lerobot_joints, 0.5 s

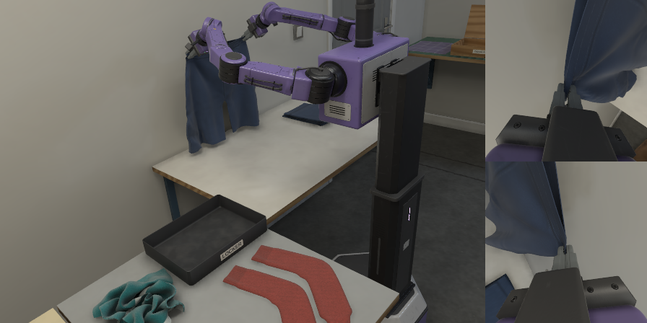R joints 100 24 99 66 -102 -73 -24, 766 -117 485, 82 8 -56, 57 0 83, 4. L joints 105 35 91 70 -97 -68 -30, 768 224 484, 82 -1 -57, -57 0 -82, 10. Torso joints 839. Base. Camera -743 1337 900, 66 -59 -46, -70 -71 -10
{"right_j1.pos": 100.4, "right_j2.pos": 23.5, "right_j3.pos": 99.0, "right_j4.pos": 66.0, "right_j5.pos": -101.6, "right_j6.pos": -72.8, "right_j7.pos": -24.1, "right_grip.pos": 5, "left_j1.pos": 105.2, "left_j2.pos": 35.3, "left_j3.pos": 90.9, "left_j4.pos": 69.6, "left_j5.pos": -96.6, "left_j6.pos": -68.5, "left_j7.pos": -30.1, "left_grip.pos": 11, "t1.pos": 839.5, "forward.pos": 0.0, "left.pos": 0.0, "turn_left.pos": 0.0}

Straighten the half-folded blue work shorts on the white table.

{"right_j1.pos": 99.8, "right_j2.pos": 20.7, "right_j3.pos": 99.0, "right_j4.pos": 59.0, "right_j5.pos": -104.3, "right_j6.pos": -67.0, "right_j7.pos": -29.0, "right_grip.pos": 0, "left_j1.pos": 104.2, "left_j2.pos": 30.8, "left_j3.pos": 90.6, "left_j4.pos": 62.2, "left_j5.pos": -99.4, "left_j6.pos": -63.3, "left_j7.pos": -33.4, "left_grip.pos": 0, "t1.pos": 839.2, "forward.pos": 0.1, "left.pos": 0.0, "turn_left.pos": 0.0}
